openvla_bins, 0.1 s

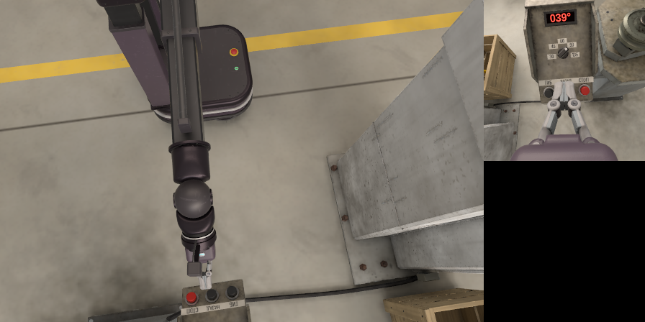R -76 255 772, 9 94 33, -99 10 -3, 0. Camera 2007, 0 -28 -96

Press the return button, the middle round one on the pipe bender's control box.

128 130 136 128 128 128 0
